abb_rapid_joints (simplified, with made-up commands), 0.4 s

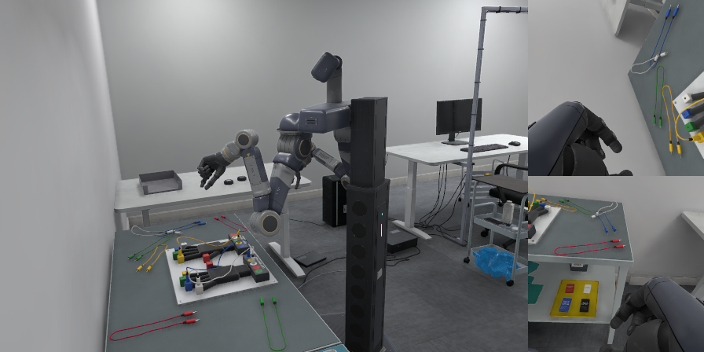R joints 71 30 -54 94 72 -100 -27, 399 -233 884, -31 39 -87, 78 62 0, 11, tips 16 29 124, 15 65 125, 7 43 74, -10 40 66, -21 39 60. L joints 82 38 -24 136 44 -112 -48, 320 447 1076, 20 61 -76, -95 31 0, 11, tips 15 -28 125, 15 -65 125, 7 -43 74, -10 -41 66, -21 -40 59. Torso joints 580. Base. Camera -697 1366 1451, 61 -75 -25, -79 -62 -4
T_ROB_R: MoveAbsJ [71.2,29.7,-53.8,94.2,71.8,-99.6,-27.3], v10, fine, tool0;
T_ROB_R: g_MoveTo 10.6;
T_ROB_R: Set_thumb [15.5,28.6,124.1];
T_ROB_R: Set_index [15.2,65.3,125.2];
T_ROB_R: Set_middle [6.6,43.0,73.7];
T_ROB_R: Set_ring [-9.8,40.0,65.9];
T_ROB_R: Set_little [-20.9,39.5,59.6];
T_ROB_L: MoveAbsJ [81.9,38.3,-23.9,136.3,44.3,-112.0,-48.2], v10, fine, tool0;
T_ROB_L: g_MoveTo 11.3;
T_ROB_L: Set_thumb [15.1,-27.8,124.7];
T_ROB_L: Set_index [15.4,-65.1,125.3];
T_ROB_L: Set_middle [6.5,-43.2,74.5];
T_ROB_L: Set_ring [-10.0,-40.7,65.8];
T_ROB_L: Set_little [-21.1,-39.5,59.5];
Set_torso [580.5];
Set_base [0.0,0.0,0.0];

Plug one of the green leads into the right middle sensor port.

T_ROB_R: MoveAbsJ [71.1,29.8,-53.8,94.1,71.8,-99.6,-27.3], v50, fine, tool0;
T_ROB_R: g_MoveTo 10.3;
T_ROB_R: Set_thumb [15.4,28.7,124.1];
T_ROB_R: Set_index [15.1,65.0,125.2];
T_ROB_R: Set_middle [6.5,43.0,73.3];
T_ROB_R: Set_ring [-9.8,39.9,65.4];
T_ROB_R: Set_little [-20.6,39.5,59.7];
T_ROB_L: MoveAbsJ [81.9,38.2,-23.9,136.2,44.3,-111.9,-48.3], v80, fine, tool0;
T_ROB_L: g_MoveTo 11.6;
T_ROB_L: Set_thumb [14.7,-27.2,123.9];
T_ROB_L: Set_index [15.2,-65.4,125.2];
T_ROB_L: Set_middle [6.5,-43.2,74.6];
T_ROB_L: Set_ring [-10.0,-40.8,65.4];
T_ROB_L: Set_little [-20.8,-39.5,59.7];
Set_base [-0.7,5.6,-3.0];
